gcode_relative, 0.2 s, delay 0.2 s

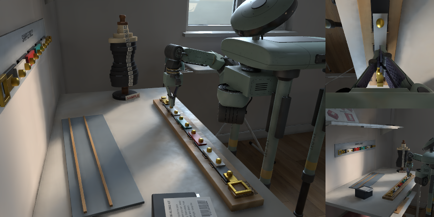R 424 -218 64, 1 0 -100, 100 -1 1, 0. Base. Camera 809 946 514, -26 -89 -37, -96 27 2

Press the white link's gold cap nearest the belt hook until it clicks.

G91 G1 X0.0 Y0.0 Z0.0 A0.0 B0.0 C0.0 S0.4
